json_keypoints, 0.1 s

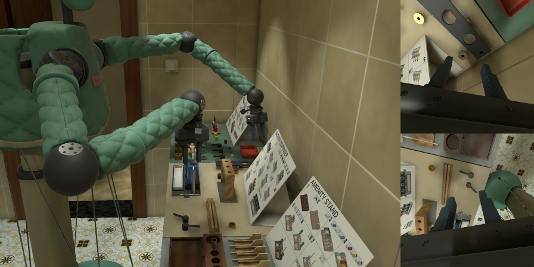R 540 -324 312, 0 0 -100, -90 -43 0, 41. L 901 255 175, 11 -18 -98, 83 55 0, 51. Base. Camera 516 -1446 835, 4 93 -35, 100 -4 1
{"right": {"points": [539.7, -324.1, 432.0, 567.5, -311.2, 312.0, 512.5, -337.2, 311.9]}, "left": {"points": [887.8, 275.7, 292.8, 931.0, 274.3, 175.3, 871.7, 235.2, 175.5]}, "base": [0.0, 0.0, 0.000]}

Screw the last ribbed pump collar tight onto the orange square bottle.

{"right": {"points": [539.2, -324.4, 431.9, 567.1, -311.4, 312.0, 512.0, -337.5, 311.8]}, "left": {"points": [909.6, 243.0, 242.8, 953.3, 234.4, 126.3, 893.3, 202.5, 125.9]}}
